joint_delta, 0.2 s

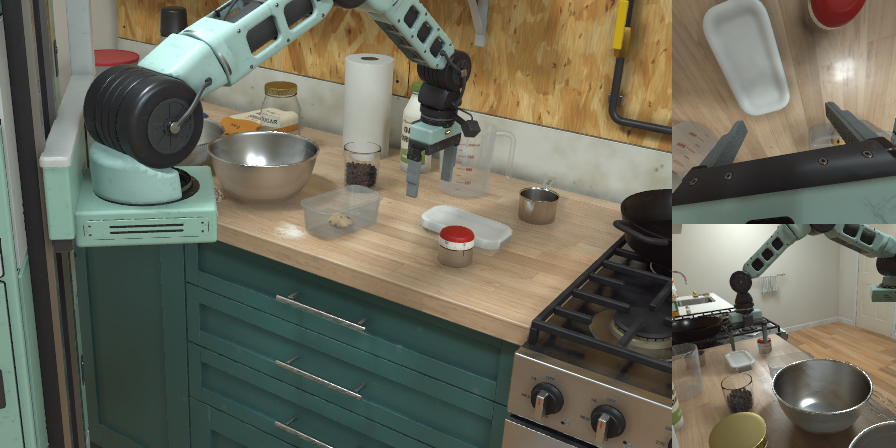R joints -36 59 -1 70 5 51 80, 734 250 97, -3 3 -100, -74 -67 0, 110. Torso joints 833. Camera 261 -1291 684, 17 90 -39, 98 -17 4

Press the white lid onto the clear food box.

R528550507393495558460501
